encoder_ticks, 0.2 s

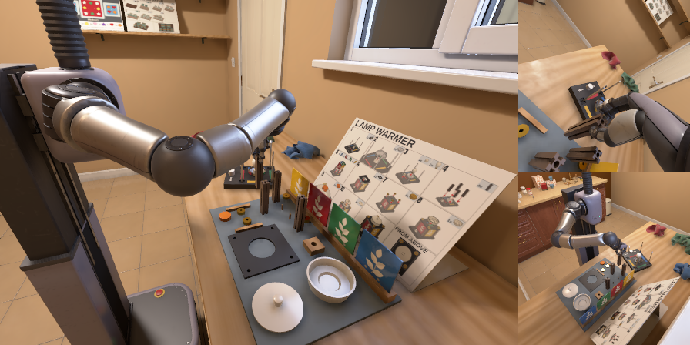R joints 75 56 111 99 -69 -75 -50, 472 -115 168, 0 0 -100, 2 100 0, 15, tips 13 27 104, 20 54 105, 5 54 105, -9 34 50. Torso joints 823. Base. Camera 232 -715 458, 33 82 -47, 93 -36 2
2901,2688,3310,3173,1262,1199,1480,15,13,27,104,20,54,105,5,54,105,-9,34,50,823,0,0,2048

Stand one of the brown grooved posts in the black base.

2983,2580,3332,3104,1235,1162,1603,0,14,41,100,19,47,103,5,47,102,-9,34,48,825,0,0,2048
